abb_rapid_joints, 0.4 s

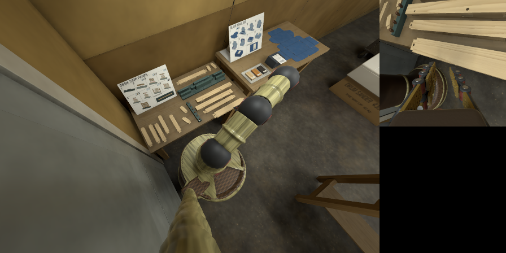R joints 84 58 24 65 29 66 -112, 208 -550 78, 40 48 -78, 23 -88 -42, 31. Torso joints 273. Base. Camera 17 144 1041, 30 -24 -92, -63 -77 0
MoveAbsJ [84.4,57.5,23.6,64.7,28.9,66.2,-112.0], vmax, fine, tool0;
g_MoveTo 30.7;
Set_torso [273.2];
Set_base [0.0,0.0,0.0];

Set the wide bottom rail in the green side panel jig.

MoveAbsJ [92.3,62.8,24.1,64.2,45.0,74.0,-99.8], vmax, fine, tool0;
